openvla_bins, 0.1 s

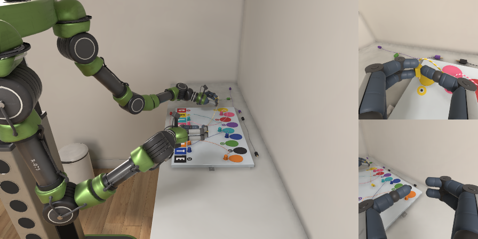R 85 33 963, 84 -18 51, 54 17 -82, 25, tips 0 -22 129, 12 21 130, -12 21 131. L 231 -126 1570, 87 -2 49, 40 62 -68, 5, tips 0 12 128, 12 -8 130, -12 -12 130. Base. Camera 1629, -3 -87 -50

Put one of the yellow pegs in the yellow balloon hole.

128 128 128 128 128 128 51 128 128 128 128 128 128 128 128 128 129 133 131 122 126 128 4 128 128 128 128 128 128 128 128 128 128 128 128
